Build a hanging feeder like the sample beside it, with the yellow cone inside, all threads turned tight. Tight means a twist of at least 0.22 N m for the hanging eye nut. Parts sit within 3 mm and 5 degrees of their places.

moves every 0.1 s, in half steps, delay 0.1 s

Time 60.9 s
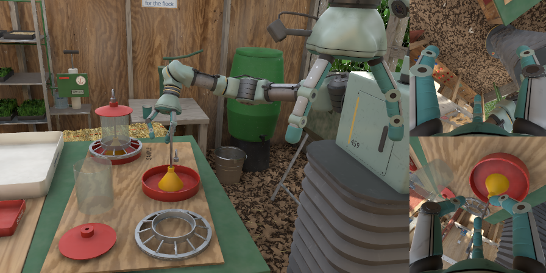C522 R464613521484583447599515494052t500466646i529517647m471517647e543578558 L542540363500600500485500599142t500582647i571459647m429459647e588511318

R465454491493560498500e508484510
R464450489489562498500e505482509
R462444488483564500500e508482510
R462440488480566503500e509476514
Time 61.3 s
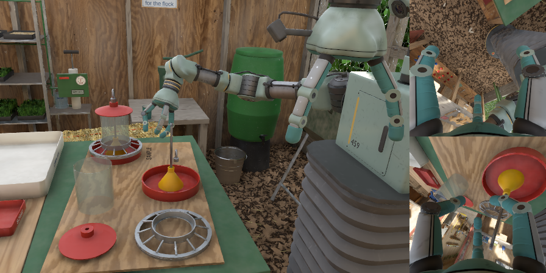C522 R457606520468581451592513462052t500466646i529517647m471517647e544576560 L542540363500600500485500599142t500582647i571459647m429459647e588511318

R463436485474568505500e512480515
R466430480470566506500e512476515
R468424479464566506500e513480514
R470418474456562509500e513480514
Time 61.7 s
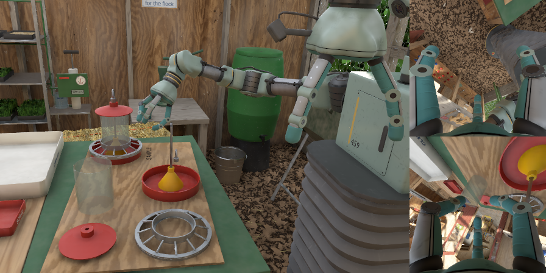C522 R451597518449573454572507431052t500466646i529517647m471517647e547572563 L542540363500600500485500599142t500582647i571459647m429459647e588511318

R476412472451560511500e516480516
R482406466445556513500e519480517
R491400461439550513500e519480517
R500396456432544513500e521480518
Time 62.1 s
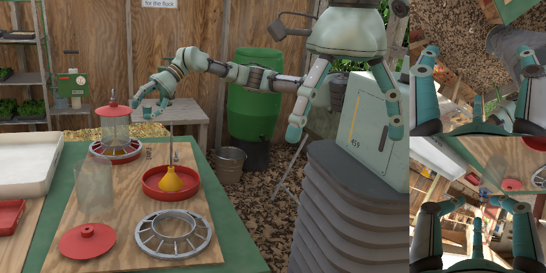C522 R446583514431557455548490413052t500466646i529517647m471517647e550569566 L542540363500600500485500599142t500582647i571459647m429459647e587511318

R508392451426536513500e521478518
R519386445419528511500e524476519
R531380436415518512500e523480517
R545376429411508512500e523480517
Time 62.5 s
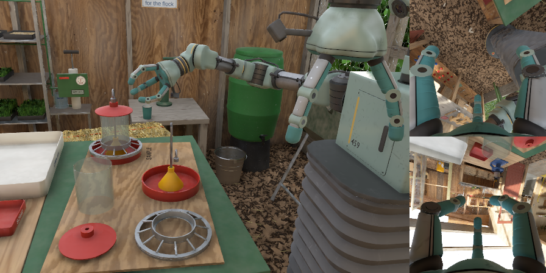C522 R447566506420533450535458416052t500466646i529517647m471517647e554565569 L542540363500600500485500599142t500582647i571459647m429459647e588511318

R559368420409496512500e520484514
R574362413410482514500e514484510
R588358404415468519500e506484504
R598356398426456525500e496486499
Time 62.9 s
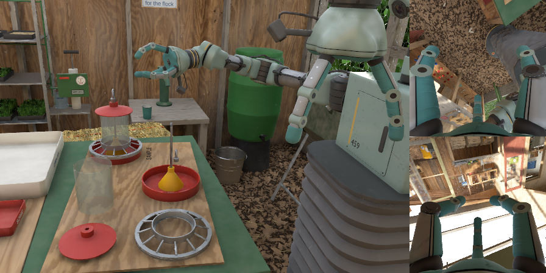C522 R456545494421501439542428445052t500466646i529517647m471517647e557562571 L542540363500600500485500599142t500582647i571459647m429459647e588511318

R607360393442446535500
R611372392460442543500e473486482
R611386394478442552500e461482473
R610404396490444558500e455480467
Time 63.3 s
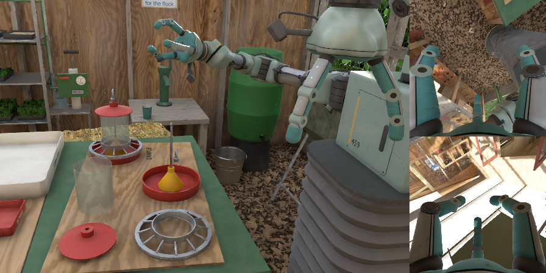C522 R472524477444469423567429479052t500466646i529517647m471517647e554560570 L542540363500600500485500599142t500582647i571459647m429459647e587511318

R609422399503446563500e448480461
R610444401512450566500e447478457
R608466403518452566500e446482455
R607486406525452566500e444478449
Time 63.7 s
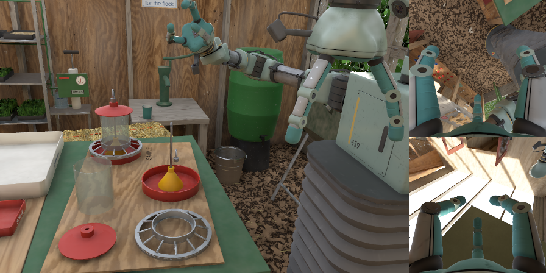C522 R489514462478459411590456498052t500466646i529517647m471517647e547557564 L542540363500600500485500599142t500582647i571459647m429459647e588511318

R605506411530454564500e446478449
R600526417536454562500e448478446
R592544424539456558500e452474447
R584558431544458555500e453472444
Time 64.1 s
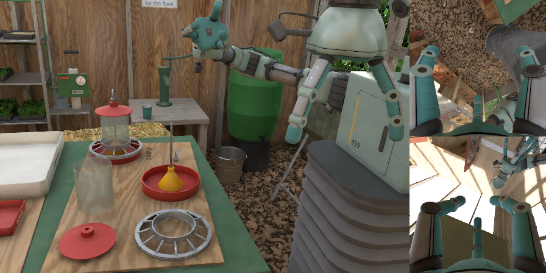C522 R505516448512473404598485516052t500466646i529517647m471517647e540554557 L542540363500600500485500599142t500582647i571459647m429459647e588511318

R572572439547460551500e455474444
R561580449552464548500e460468444
R547586458556468546500e461470443
R533590467557472544500e463468441
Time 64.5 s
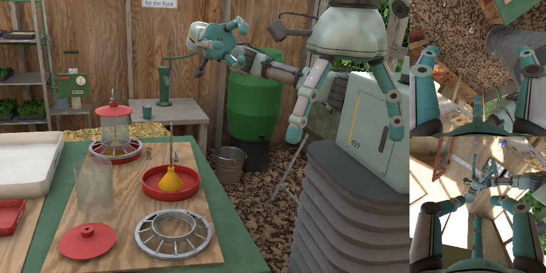C522 R515529440534504406594503534052t500466646i529517647m471517647e534549549 L542540363500600500485500599142t500582647i571459647m429459647e588511318

R519590476559478541500e465470442
R507588483560482539500e470468445
R495584491561488536500e472468444
R486580496560492534500e474468443
